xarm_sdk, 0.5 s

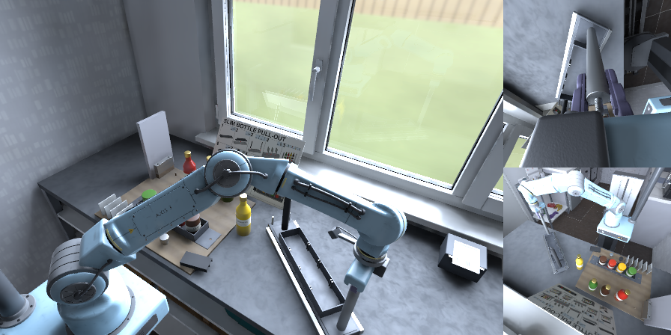R 425 -536 249, 0 0 -100, -100 8 0, 25. Base. Camera -80 -539 886, 69 43 -58, 54 -84 1
arm.set_servo_cartesian([425.4, -536.3, 249.2, -179.9, 0.1, -94.7])
arm.set_gripper_position(291)
base.move(0.0, 0.0, 0.0)

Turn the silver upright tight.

arm.set_servo_cartesian([415.7, -549.4, 250.0, -180.4, -0.4, -160.6])
arm.set_gripper_position(0)
